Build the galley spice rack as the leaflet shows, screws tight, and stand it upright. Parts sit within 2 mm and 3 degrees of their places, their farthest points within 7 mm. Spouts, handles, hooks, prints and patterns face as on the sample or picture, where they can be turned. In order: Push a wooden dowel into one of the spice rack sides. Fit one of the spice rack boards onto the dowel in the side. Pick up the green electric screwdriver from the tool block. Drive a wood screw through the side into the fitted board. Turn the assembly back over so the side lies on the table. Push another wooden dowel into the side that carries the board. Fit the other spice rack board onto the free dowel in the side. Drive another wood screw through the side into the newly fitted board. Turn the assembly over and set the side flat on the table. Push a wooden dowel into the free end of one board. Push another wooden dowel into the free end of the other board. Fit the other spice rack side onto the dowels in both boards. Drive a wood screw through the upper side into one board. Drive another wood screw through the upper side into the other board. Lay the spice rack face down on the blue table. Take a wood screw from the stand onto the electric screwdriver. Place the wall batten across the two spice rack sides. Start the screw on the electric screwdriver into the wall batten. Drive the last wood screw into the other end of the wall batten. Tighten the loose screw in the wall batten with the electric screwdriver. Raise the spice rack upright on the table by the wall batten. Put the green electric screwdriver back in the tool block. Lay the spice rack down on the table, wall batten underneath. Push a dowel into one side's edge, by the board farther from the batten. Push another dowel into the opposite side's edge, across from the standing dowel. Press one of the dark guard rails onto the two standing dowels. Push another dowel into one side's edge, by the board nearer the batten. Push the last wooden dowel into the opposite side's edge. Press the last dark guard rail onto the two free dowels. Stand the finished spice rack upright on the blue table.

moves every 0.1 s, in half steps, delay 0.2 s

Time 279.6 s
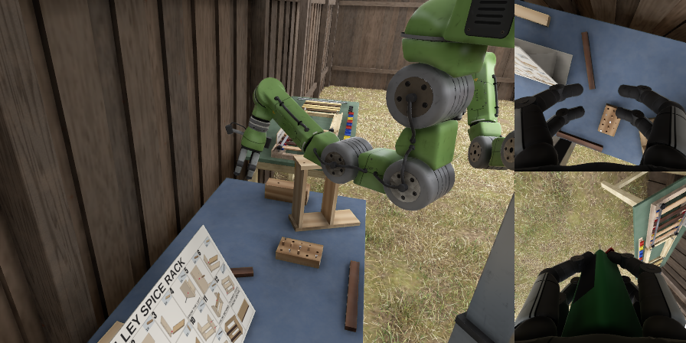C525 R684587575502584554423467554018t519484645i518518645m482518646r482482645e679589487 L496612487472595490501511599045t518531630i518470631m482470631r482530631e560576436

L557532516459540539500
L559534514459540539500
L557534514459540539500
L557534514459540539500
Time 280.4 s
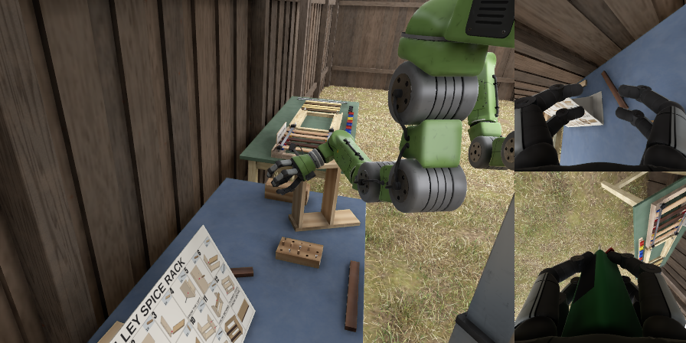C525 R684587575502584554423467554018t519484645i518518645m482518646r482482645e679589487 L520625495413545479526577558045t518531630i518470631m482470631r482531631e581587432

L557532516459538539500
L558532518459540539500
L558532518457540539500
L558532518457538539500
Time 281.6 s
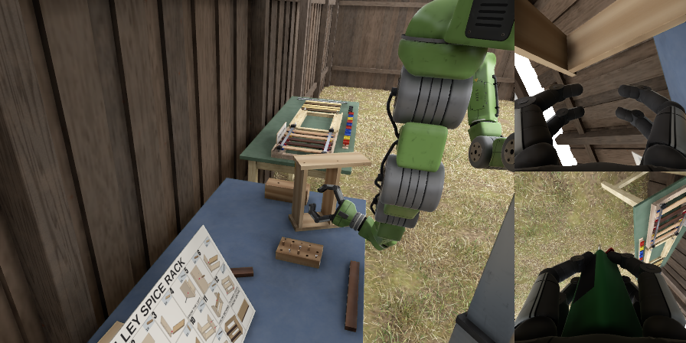C525 R684587575502584554423467555018t519484645i518518645m482518646r482482645e679588486 L559644512421474555453583471045t518531630i518470631m482470631r482531631e592602430

L556530528455534542500e493502485
L554530528455534542500e490498479
L548528528455532542500e486494475
L544522527457530541500
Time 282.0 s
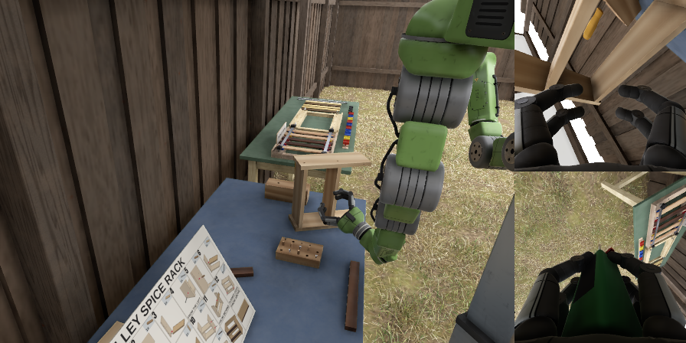C525 R684587575502584554423467554018t519484645i518518645m482518646r482482645e679588486 L571650518442475577426557464045t518531630i518470631m482470631r482531631e591604426

L532516524461528539500
L522510520465526535500
L511504515470520528500
L503500514476516522500
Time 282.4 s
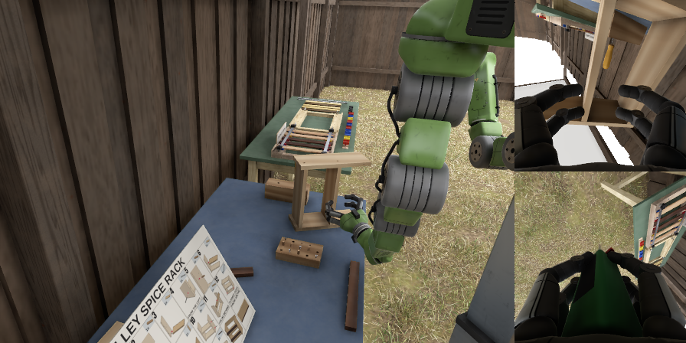C525 R684587575502584554423467554018t519484645i518518645m482518646r482482645e679588486 L582656526470490595406517471045t518531630i518470631m482470631r482531631e589602421

L498498520487510513500
L494498527
L495498518
hold
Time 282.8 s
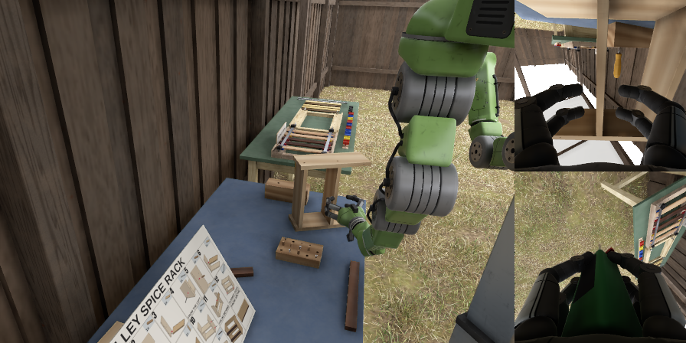C525 R684587575502584554423467554018t519484645i518518645m482518646r482482645e679588486 L584657529480500598402500480045t518531630i518470631m482470631r482531631e587599418

hold
hold
L498498496
hold
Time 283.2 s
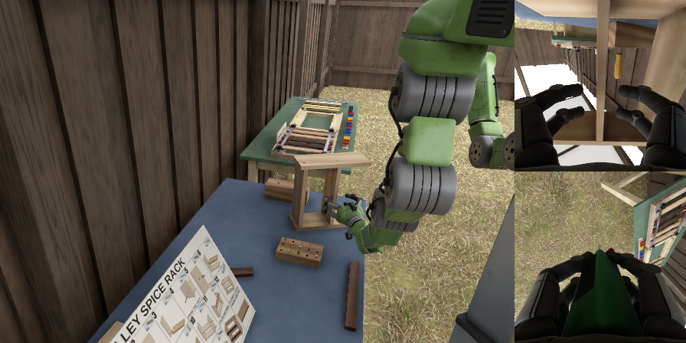C525 R684587575502584554423467554018t519484645i518518645m482518646r482482645e679588486 L583657532480500598402500480045t518531630i518470631m482470631r482531631e587599420

L496500506t500498500i500501500m500501500r500498500
L494502521t500493498i500508497m500509497r500491497
Re500496502 L491502537500498500500t500496500i500502500m500503500r500498500e502510530
L488500549t500496499i500505498m500506498r500495498
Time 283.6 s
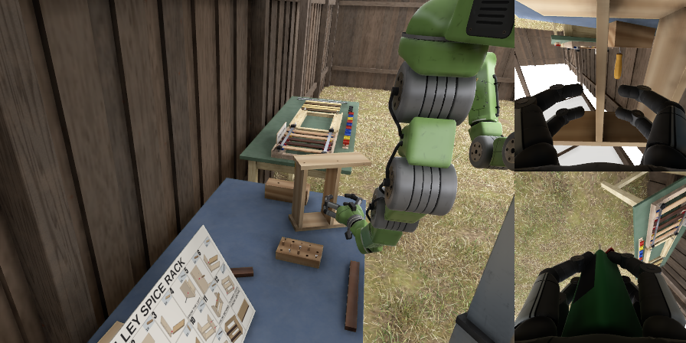C525 R684587575502584554423467554018t519484645i518518645m482518646r482482645e679588486 L583657533480500598402500480044t518530630i518470631m482470631r482530631e587599421

L488498553t500491497i500514495m500514494r500486495
L488498551t500501500i500502500m500502500r500498500
L489500543t500503501i500497502m500496502r500503502
L490498533t500505503
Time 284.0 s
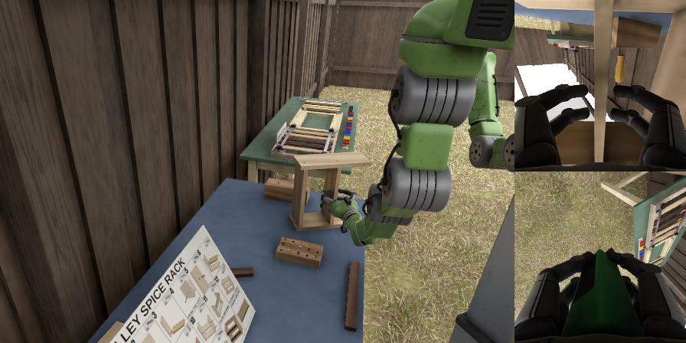C525 R684587575502584554423467554018t519484645i518518645m482518646r482482645e679588486 L580658544479499598402500479025t518521628i518480627m482481627r482520627e587601429

L493498519
hold
Rt499528485m500458474r500541475
hold
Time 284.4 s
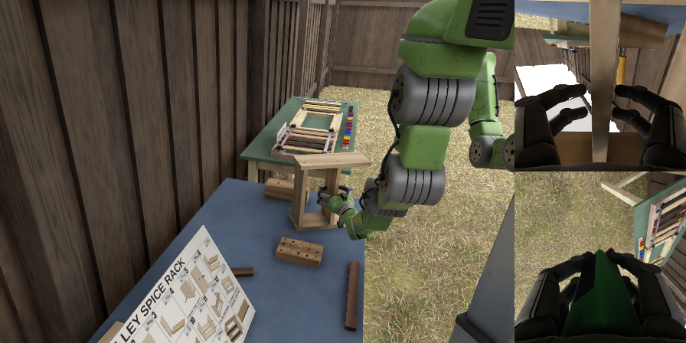C525 R684587575502584554423467554018t519484645i518518645m482518646r482482645e679588486 L579658550479500598402500479035t518526631i518475630m482475630r482525630e587601437

L500496498
Lt500492499i500504500m500505500r500495500
hold
Li500505500m500505500
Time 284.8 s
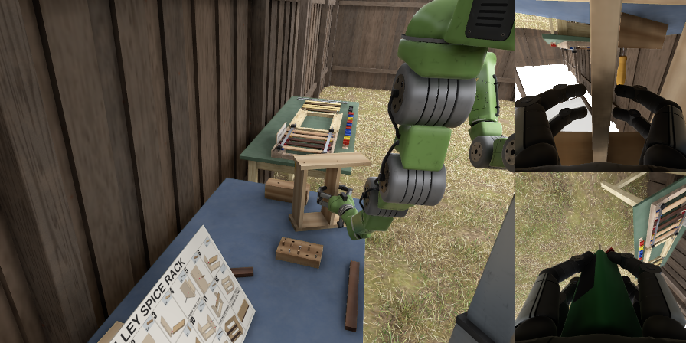C525 R684587575502584554423467554018t520484645i518518645m482518646r482482645e679588486 L579658550479500598402500479036t518526631i518474630m482474630r482526630e587601437

L498498498t500498500i500504500m500505500r500495500
Li500504500m500505500r500495500
Li500504500m500505500r500495500
Lt500498500i500504500m500505500r500495500
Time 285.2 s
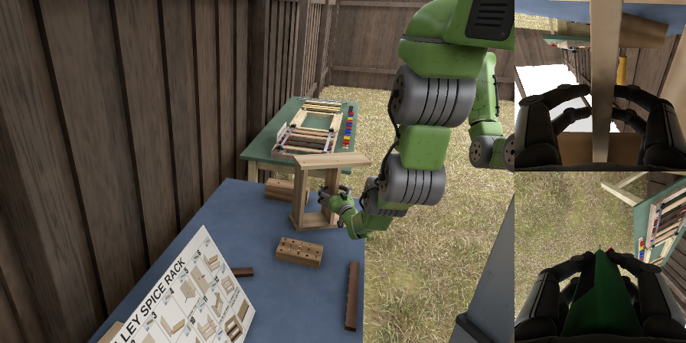C525 R684587575502584554423467554018t520484645i518518645m482518646r482482645e679588486 L579658550479500598402500479023t518518630i518479630m482480630r482521630e587601437

Lt500497500i500504500m500505500r500495500
Lt500497500i500504500m500505500r500495500
Lt500497500i500504500m500502500r500500501
Lt500497500i500504501m500499500r500501500
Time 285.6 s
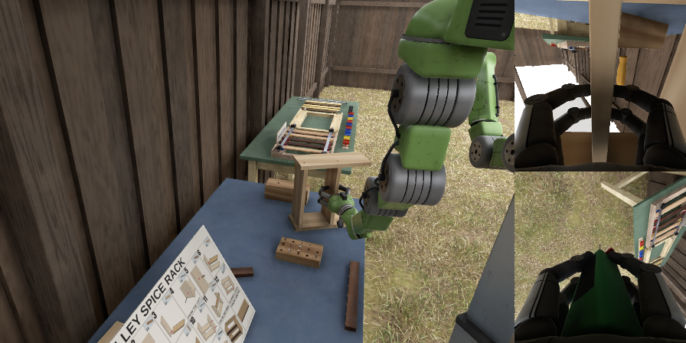C525 R684587575502584554423467554018t520484645i518518645m482518646r482482645e679588486 L579658550479500598402500479016t518516630i518484630m482486631r482514631e587601438

Lt500496500i500500501
Lt500493495i500513493m500515492r500485491
Lt500484488i500525481m500527480r500472480
Lt500478482i500533470m500534470r500466471
L498502498t500479483i500532471m500533471r500467472
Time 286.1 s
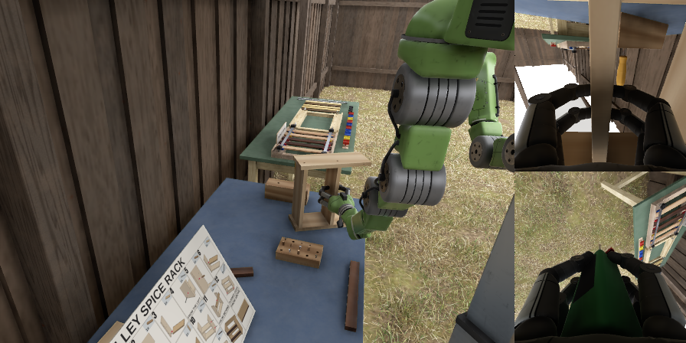C525 R684587575502584554423467554018t520484645i518518645m482518646r482482645e679588486 L579658550479500598402500479010t518513630i518487630m482487630r482513630e587601437

L496504498
Lr500467473
hold
hold
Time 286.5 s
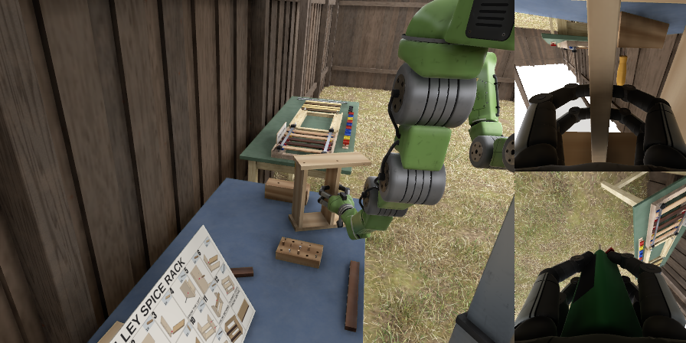C525 R684587575502584554423467554018t520484645i518518645m482518646r482482645e679588486 L579658551479499598402500479010t519512630i518486630m482487630r482513630e587601438

R484492499
R472492500498498500500
R458492501498498502500
R448496502498498502500
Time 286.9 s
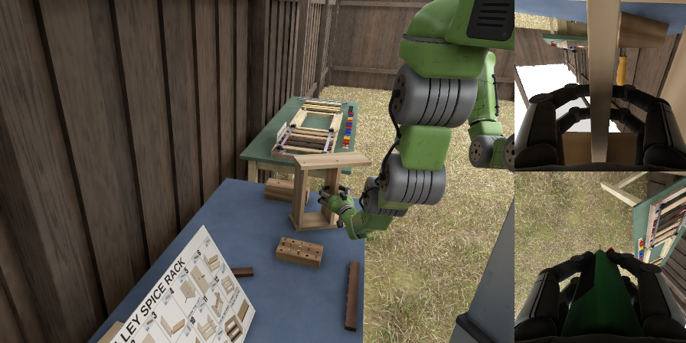C525 R683587575502584554423467554018t520484645i518518645m482518646r482482645e678588486 L579658551479499598402500479009t519512630i518486630m482487630r482513630e587601438

R434496505496496502500
R424496506496494504500
R414494505496494504500
R402496504494494504500
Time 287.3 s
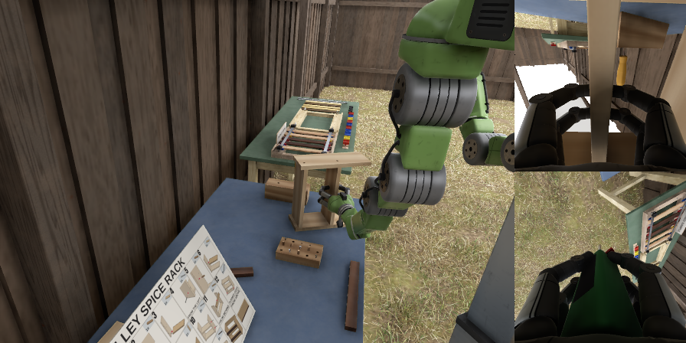C525 R671586576499585552422467553018t520484645i518518645m482518646r482482645e674586488 L579658551479499598402500479009t519512630i518486630m482487630r482513630e587601438

R390494504494494504500
R382492503492494505500
R376490500492494503500
R373490496492492503500
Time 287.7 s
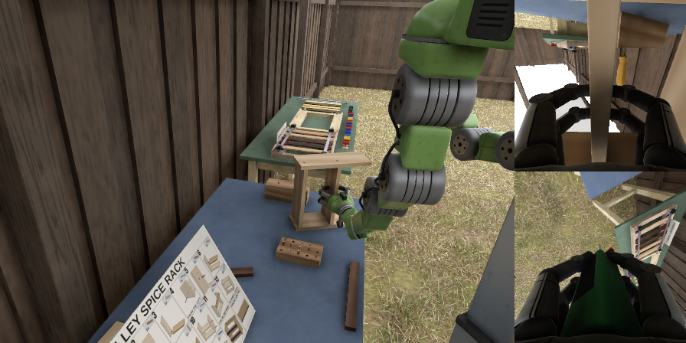C525 R650586578494587548421466552018t520484645i518518645m482518646r482482645e667584491 L579658551479499598402500479009t519512630i518486630m482487630r482513630e587601438

R373490492492492503500
R375486488492494503500
R376484483490494501500
R376482477490494499500
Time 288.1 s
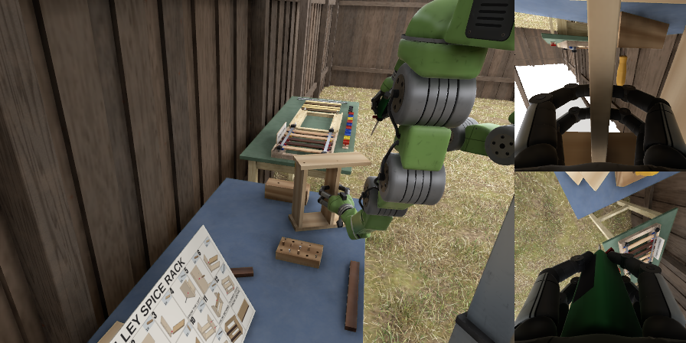C525 R623585577491590542419469550018t520484645i518518645m482518646r482482645e654578496 L579658551479499598402500479009t519512630i518486630m482486630r482513630e587601438

R378480473490496499500
R379478467490496499500
R383476461488496499500 L498504496498500500500
R384474455488496497500 Li500533470r500468474
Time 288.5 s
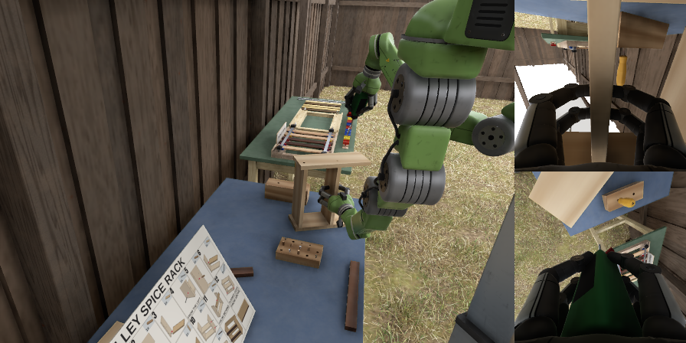C525 R597582573491593535417474550018t520484645i518518645m482518646r482482645e640569499 L579658551479499598402500479009t519512630i518486630m482486630r482513630e587601438

R388472446488496495500
R393470438488496495500
R402470429488496495500
R412472423486496495500
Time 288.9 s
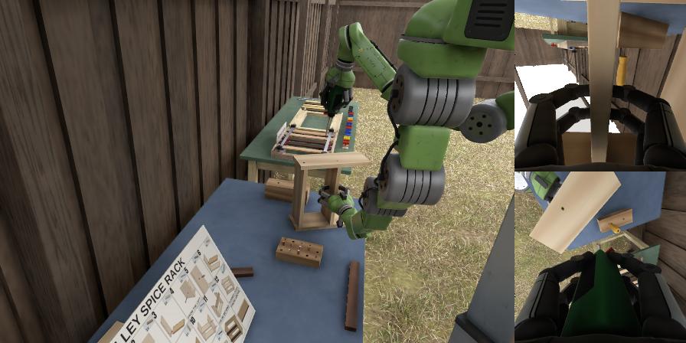C525 R575578564493596527415480550018t520484645i518518645m482518646r482482645e625556499 L579658551479500598402500479009t519512630i518486630m482487630r482513630e587601438

R428478423484498495500
R442486426484498497500
R459496435482500499500
R474506446482502501500
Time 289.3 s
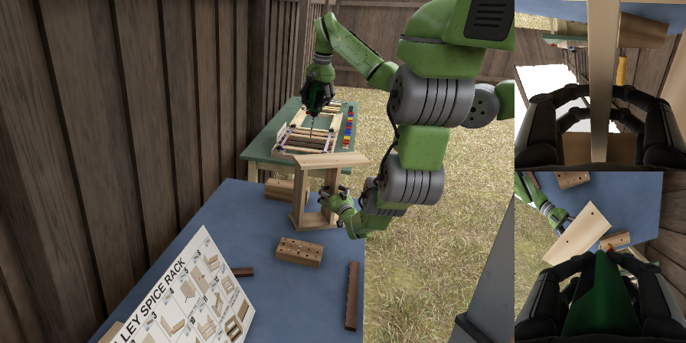C525 R555573547498599515414491550018t520484645i518518645m482518646r482482645e613543495 L579658551479500598402500479009t519512630i518486630m482486630r482513630e587601438

R487514465484502503500e498490498
R499518482490500503500e504498502
R504512494494500500500
hold
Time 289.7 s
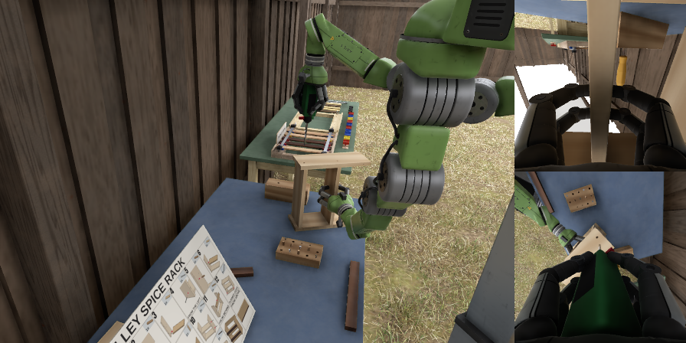C525 R549575537498600503414496551018t520484645i518518645m482518646r482482645e610538492 L579658551479500598402500479009t519512630i518486630m482487630r482513630e587600438

hold
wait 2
R504498498 Li500533468
R504500498
R504502498
